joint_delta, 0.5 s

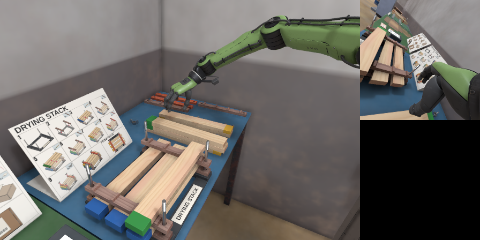R joints -41 91 60 34 78, 412 -653 187, 22 -8 -97, 95 23 20, 69, tips 15 5 124, 24 88 125, 7 89 125, -10 40 66. Torso joints 779. Base. Camera 678 149 609, -29 -82 -50, -95 32 3

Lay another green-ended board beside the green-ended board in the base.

R571406552293543501t500500500i500500500m500500500r500500500 B500500500
